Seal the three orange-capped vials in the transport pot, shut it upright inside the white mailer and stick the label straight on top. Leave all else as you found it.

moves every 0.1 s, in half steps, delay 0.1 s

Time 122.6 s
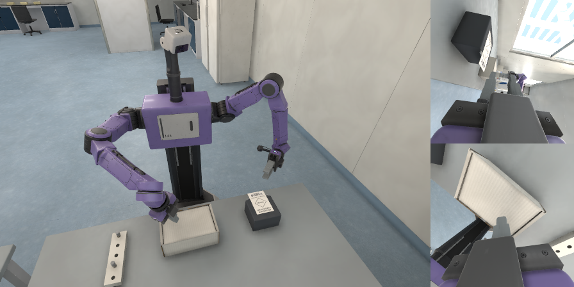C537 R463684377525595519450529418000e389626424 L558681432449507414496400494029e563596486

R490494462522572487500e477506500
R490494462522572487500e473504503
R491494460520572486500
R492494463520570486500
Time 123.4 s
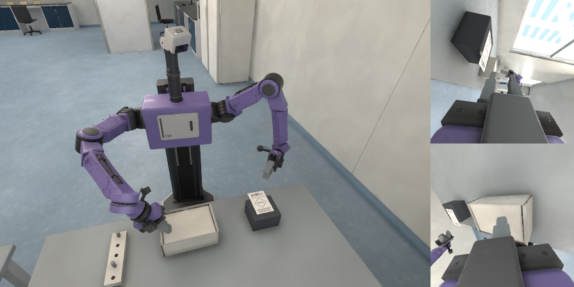C537 R460682366549586511417550477000e381626424 L558681432449507414496400494029e563596486

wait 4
L499498502
hold
hold
L499500502
hold
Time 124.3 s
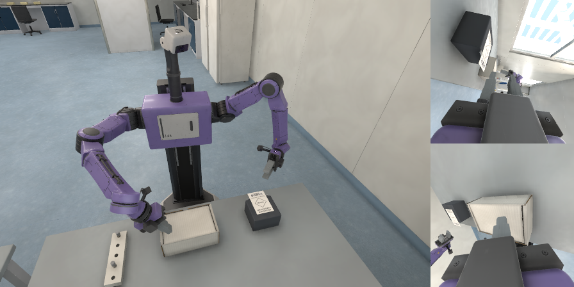C537 R460683366549587511417550477000e381626424 L558680432449507414496400494029e563596486

hold
L495530492
L489558484
L484580476
L482576471
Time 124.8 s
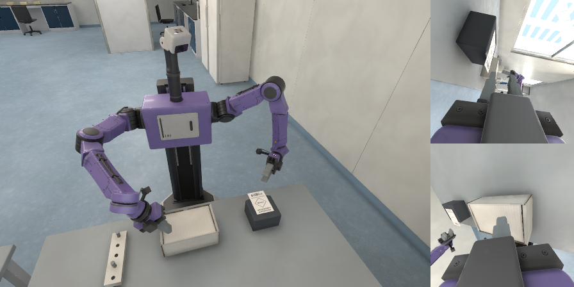C537 R460682366549586511417550477000e381626424 L557686431449507414496400494029e566599485

L480556467
L476534462
L473516459
L474508461
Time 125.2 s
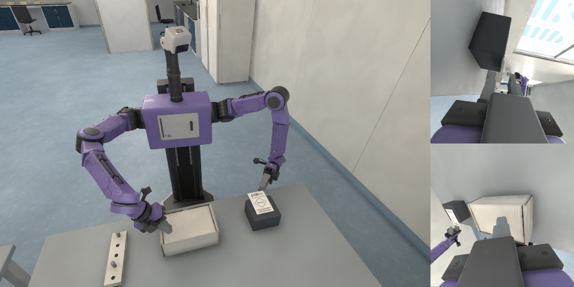C537 R460683366549587511417550477000e381626424 L553696425449507414496400494029e570609481

L482504471
hold
hold
hold
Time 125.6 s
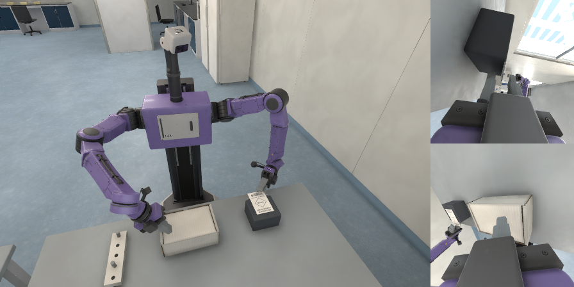C537 R460683366549587511417550477000e381626424 L550697420449507414496400494029e569610478

L501500503500500500471
hold
hold
L500502500
